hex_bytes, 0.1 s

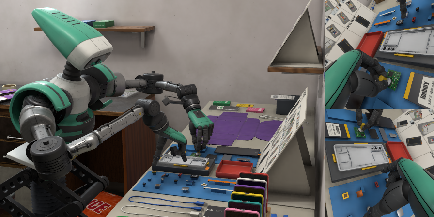R 16 551 1434, -9 100 4, 89 6 46, 70, tips 15 -12 123, 16 101 125, 6 43 74, -10 40 67, -21 39 59. L 122 576 1633, 1 100 -8, -47 8 88, 4, tips 18 -36 125, 25 -56 126, 6 -54 125, -10 -43 56, -22 -41 51. Base. Camera 614, 0 25 97, 100 2 0

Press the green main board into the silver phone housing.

80080080080080080045A8008008008008008008008008008008008008008008008048027E2800800800FFF7EE8047FF800800800800800800800800800800800800800800800
